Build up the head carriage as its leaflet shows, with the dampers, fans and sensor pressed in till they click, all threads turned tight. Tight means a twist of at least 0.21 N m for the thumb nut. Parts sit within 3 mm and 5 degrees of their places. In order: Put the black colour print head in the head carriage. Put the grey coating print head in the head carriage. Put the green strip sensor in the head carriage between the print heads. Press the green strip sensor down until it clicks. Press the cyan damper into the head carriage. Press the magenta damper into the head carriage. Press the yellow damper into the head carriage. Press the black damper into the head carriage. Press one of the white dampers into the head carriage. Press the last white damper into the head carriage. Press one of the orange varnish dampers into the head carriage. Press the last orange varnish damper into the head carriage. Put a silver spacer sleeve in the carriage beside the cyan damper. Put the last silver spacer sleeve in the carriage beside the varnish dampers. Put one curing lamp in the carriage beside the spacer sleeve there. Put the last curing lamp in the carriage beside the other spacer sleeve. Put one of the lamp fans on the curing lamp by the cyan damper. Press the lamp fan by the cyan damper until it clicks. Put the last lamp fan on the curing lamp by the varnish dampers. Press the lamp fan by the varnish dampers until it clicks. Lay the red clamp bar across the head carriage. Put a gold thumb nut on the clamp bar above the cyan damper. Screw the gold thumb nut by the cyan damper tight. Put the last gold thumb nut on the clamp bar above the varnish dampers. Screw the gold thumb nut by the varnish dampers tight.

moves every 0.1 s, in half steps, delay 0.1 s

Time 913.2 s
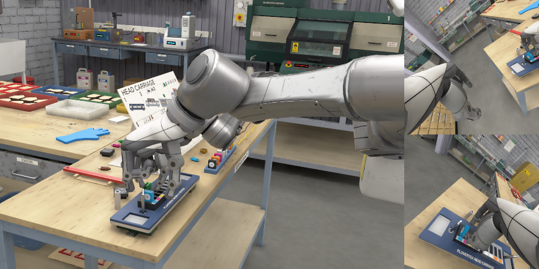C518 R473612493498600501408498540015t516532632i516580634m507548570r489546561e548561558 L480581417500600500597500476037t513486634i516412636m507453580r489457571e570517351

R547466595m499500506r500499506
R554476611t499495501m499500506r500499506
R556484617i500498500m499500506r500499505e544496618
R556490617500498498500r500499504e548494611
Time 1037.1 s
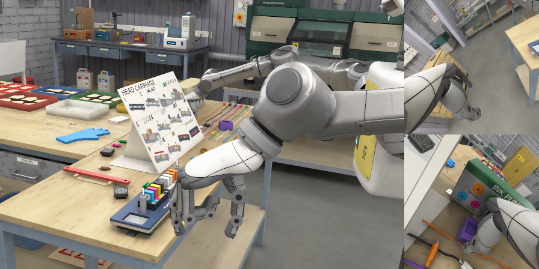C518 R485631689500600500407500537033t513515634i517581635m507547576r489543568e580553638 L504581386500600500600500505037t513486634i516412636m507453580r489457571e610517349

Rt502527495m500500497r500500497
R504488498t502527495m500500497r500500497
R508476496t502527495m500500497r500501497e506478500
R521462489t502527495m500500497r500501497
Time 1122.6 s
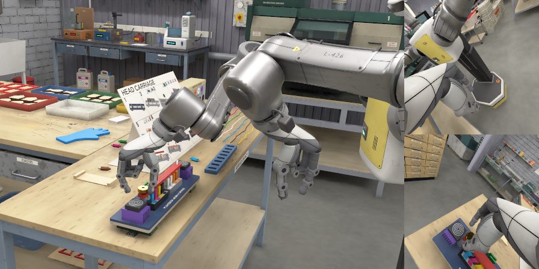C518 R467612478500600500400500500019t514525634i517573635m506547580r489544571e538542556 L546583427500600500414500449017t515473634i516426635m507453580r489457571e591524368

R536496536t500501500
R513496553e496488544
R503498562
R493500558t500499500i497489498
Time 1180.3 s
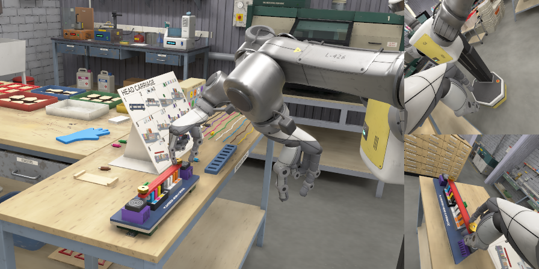C518 R489612534500600500407500464020t515529634i519584637m507547581r489543571e552535622 L546584426500600500414500449017t515473634i516426635m507453580r489457571e591524368

R467502518t500499500i498487498
R487498479i498495500
R506496458i499500500
R512496469
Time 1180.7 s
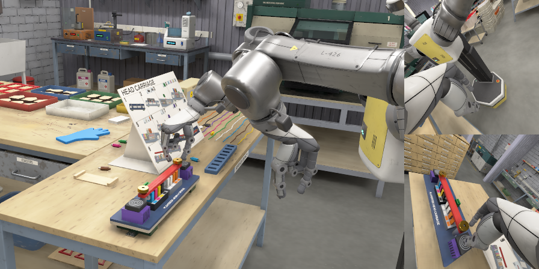C518 R486612534501600500406500466015t515528634i516572636m507547580r489543571e550536619 L546583428500600500414500450017t515473634i516426635m507453580r489457571e591524369

hold
R502498502
hold
Rt501503500i500498500
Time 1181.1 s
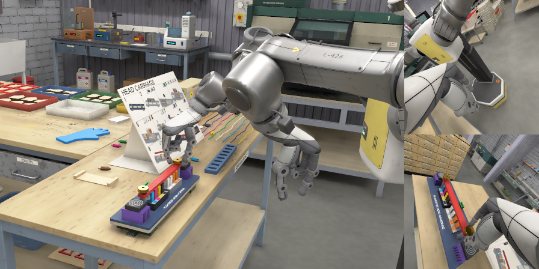C518 R486612533500600500406500466016t515528634i517573635m507547581r489543571e549536618 L546583427500600500414500449017t515473634i516426635m507453580r489457571e591524368

R504498502500506500500t501506500i500495500
R504498502500510500500
R502498502500508502500t501505500i500495500
Rt501516495i502484495m500500498r500500499
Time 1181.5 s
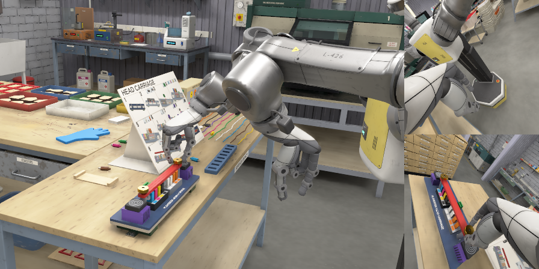C518 R486612533500600500404500471011t515531635i516570636m507547581r489543571e549536618 L546583427500600500414500449017t515473634i516426635m507453580r489457571e591524368

Rt504533486i506468486m500500496r500500497
Rt506546476i509458476
Rt506544477m500500496r500500497
Rt506546476i509458476m500500497r500500497
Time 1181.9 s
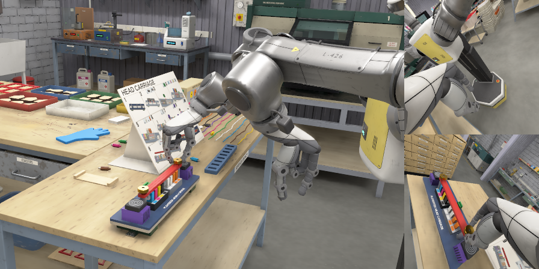C518 R486612533500600500404500471008t516533634i516568635m507547576r489543568e549536618 L546583427500600500414500449017t515473634i516426635m507453580r489457571e591524368

R502498502t506545477m500500497r500500497
Rt506544477i509457476m500500497r500500497
R502498502500504500500t506544477m500500497r500501497
R502498502500518500500t506544477m500500497r500501497e493498486
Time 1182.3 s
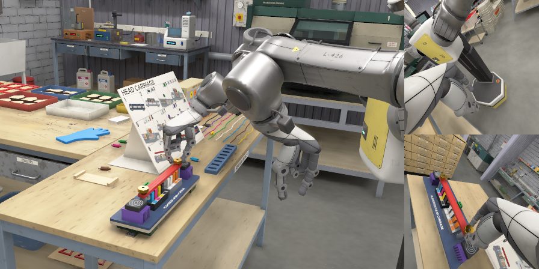C518 R486612533500600500404500472008t516534634i517569635m507547573r489544564e549537618 L546583427500600500414500449017t515473634i516426635m507453580r489457571e591524368

R502498502500532500500t506544477m500500497r500501497
R502498500500540500500t506544477m500500497r500501498
R502498500500542500500t505544477m500501497
R502498500500528500500t506544477r500502499
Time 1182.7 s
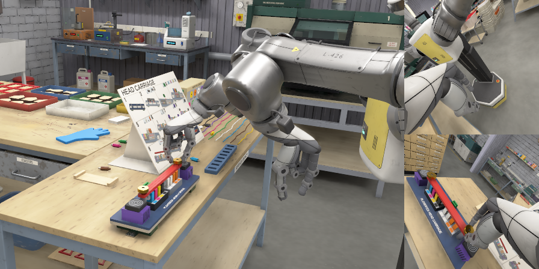C518 R486612533500600500400500497008t516533634i518568635m507547569r489545561e547537614 L546583427500600500414500449017t515473634i516426635m507453580r489457571e591524368

Rt506544477m500501499
Rt506545477
Rt506545477
R502498502500504500500t506545477
R502498502500520500500t506545477e491496478
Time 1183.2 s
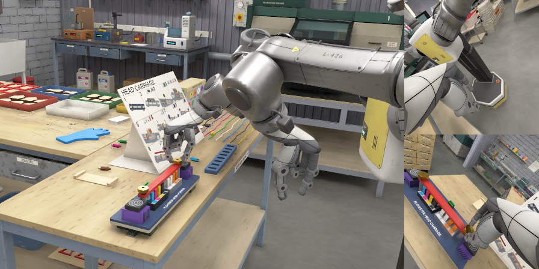C518 R486612533500600500400500501009t516533634i518568635m507548568r489547560e546537613 L546583427500600500414500449017t515473634i516426635m507453580r489457571e591524368

R502498500500536500500t506545477
R502498500500544500500t506545477
R502498500500542500500t506545477
R502498500500528500500t506545477
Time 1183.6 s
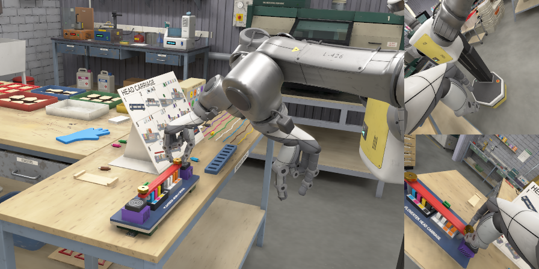C518 R486612533500600500403500524009t516533634i518568635m507548568r489547560e544537607 L546583427500600500414500449017t515473634i516426635m507453580r489457571e591524368

Rt506545477
Rt506545477
Rt506545477
R500498502500506500500t506545477
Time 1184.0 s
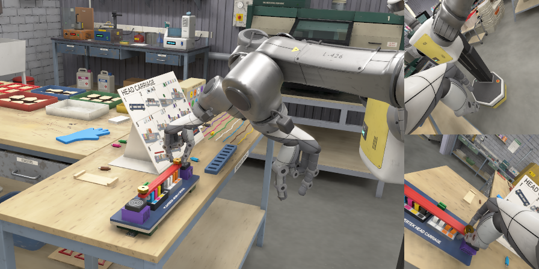C518 R486612533500600500405500532009t516533634i518568635m507548568r489547560e543537606 L546583427500600500414500449017t515473634i516426635m507453580r489457571e591524368

R500498502500520500500t506545477
R502498502500536500500t506545476e488500463
R502498502500546500500t506545476
R500498500502544500500t506545476
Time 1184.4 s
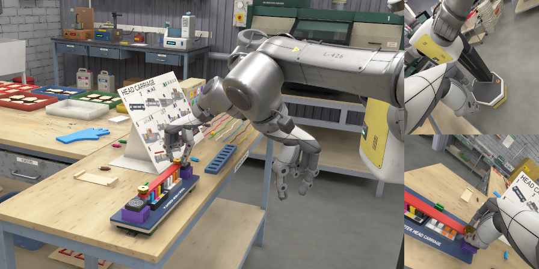C518 R486612533500600500411500546009t516533634i518568635m507548568r489547560e541537601 L546583427500600500414500449017t515473634i516426635m507453580r489457571e591524368

R500498502502530500500t506545476
R502498502t506545476
Rt507545476
Rt507545476
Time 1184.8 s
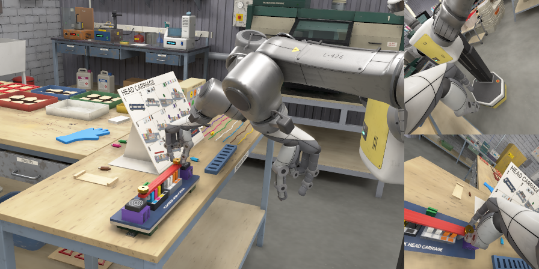C518 R486612533500600500419500559009t516533634i518568635m507548568r489547560e540537598 L546583427500600500414500449017t515473634i516426635m507453580r489457571e591524368

R502498502500506500500t507545476
R502498502500522500500t507545476
R500498502500538500500t507545476
R500498502500546500500t507546476e490506459
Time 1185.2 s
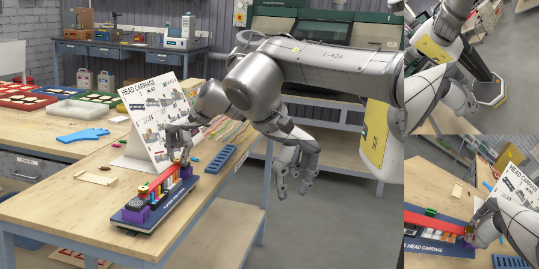C518 R486612533500600500425500566009t516533634i519568635m507548568r489547560e540538595 L546583427500600500414500449017t515473634i516426635m507453580r489457571e591524368

R502498502500544500500t507546476
R502498502500530500500t507546476
Rt507546476
Rt507546476
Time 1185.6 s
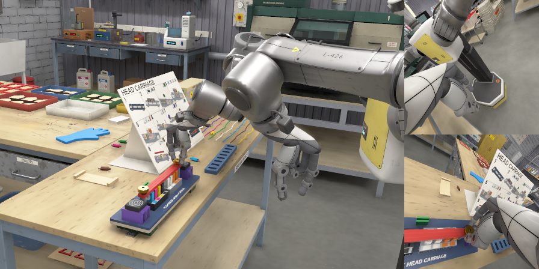C518 R486612533500600500441500581010t516532634i519568635m507548568r489547560e539539590 L546583427500600500414500449017t515473634i516426635m507453580r489457571e591524368

Rt508546476
Rt506536484i504466484
Rt502513496i501488496
Rt500499500i500501500
R502498502
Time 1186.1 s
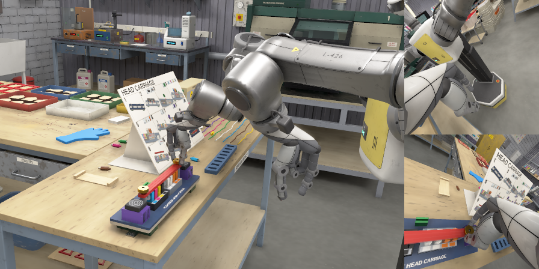C518 R486612533500600500442500581012t515530634i520568635m507548568r489547560e539539590 L546583427500600500414500449017t515473634i516426635m507453580r489457571e591524368

Ri499501500
Rt500501500i500501500
Rt500499499i500503500
Rt499494499i499507500m500499504r500499503
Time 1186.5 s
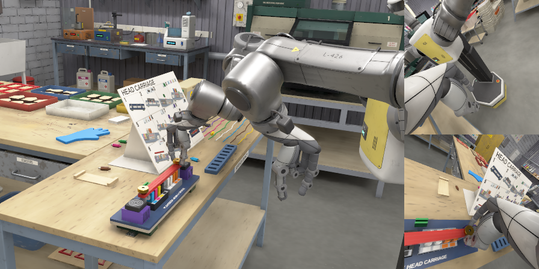C518 R486612533500600500443500582015t515529635i519571635m507548568r489547560e538539590 L546583427500600500414500449017t515473634i516426635m507453580r489457571e591524368

R502498502t499492499i498509500m500499507r500499506
Rt499495500i498506500m500498508
Rt500499500i499502500m499500507r500499506
Rt500502500i499499500m499500505r500498505
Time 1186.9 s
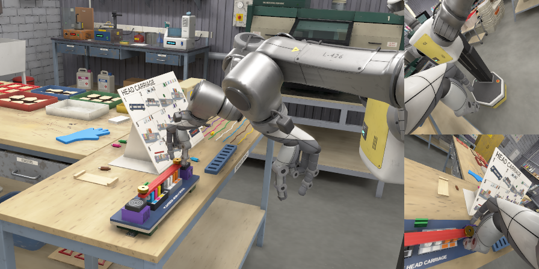C518 R486612533500600500443500582024t514522634i517579635m507546576r489545567e538539590 L546583427500600500414500449017t515473634i516426635m507453580r489457571e591524368

Ri499498500r500498504
Rm500500502
R502496502r500500501
R502482502r500500501
R502466502
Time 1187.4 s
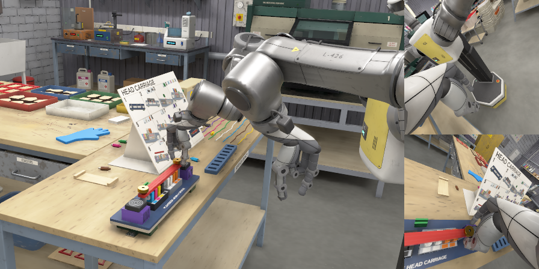C518 R486612533500600500443500582022t514524634i516578635m507547579r489543571e538539590 L546583427500600500414500449017t515473634i516426635m507453580r489457571e591524368

R504444502
R504428502e506456496
R502410500e512432493
R502404500e517418487
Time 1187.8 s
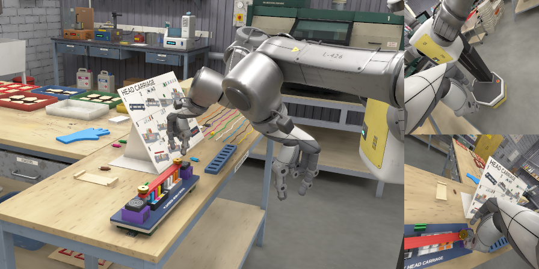C518 R486599533500600500443500582022t514524634i516578635m507547580r489543571e540528590 L546583427500600500414500449017t515473634i516426635m507453580r489457571e591524368

R504420502e517436491
R504444502
R502472502
hold
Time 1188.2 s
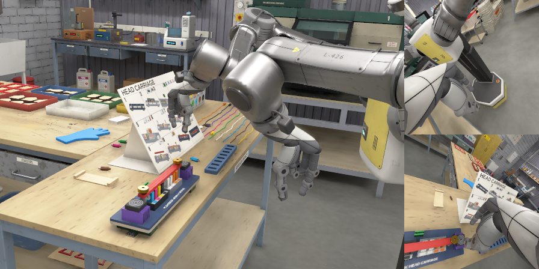C518 R486585532500600500443500582022t514524634i516578635m507547580r489543571e543519590 L546583427500600500414500449017t515473634i516426635m507453580r489457571e591524368

hold
hold
hold
hold
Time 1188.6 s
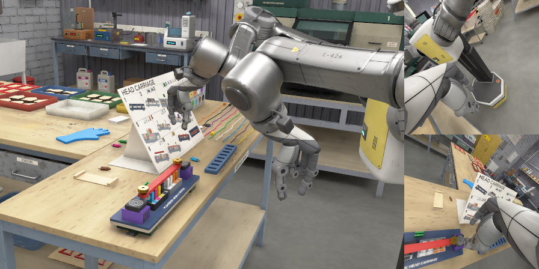C518 R486585533500600500443500582022t514524634i516578635m507547580r489543571e543519589 L546583427500600500414500449017t515473634i516426635m507453580r489457571e591524368

hold
hold
hold
hold
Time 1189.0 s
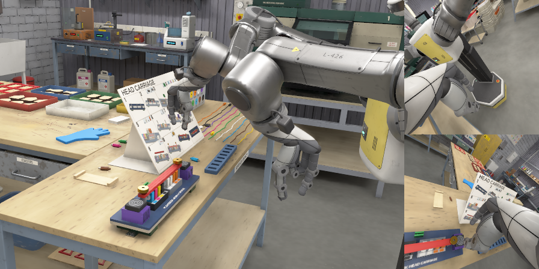C518 R486585533500600500443500582022t514524634i516578635m507547580r489543571e543519589 L546583427500600500414500449017t515473634i516426635m507453580r489457571e591524368

hold
hold
hold
hold
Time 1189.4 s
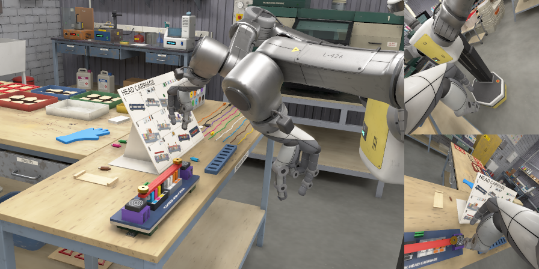C518 R486585533500600500443500582022t514524634i516578635m507547580r489543571e543519589 L546583427500600500414500449017t515473634i516426635m507453580r489457571e591524368

done
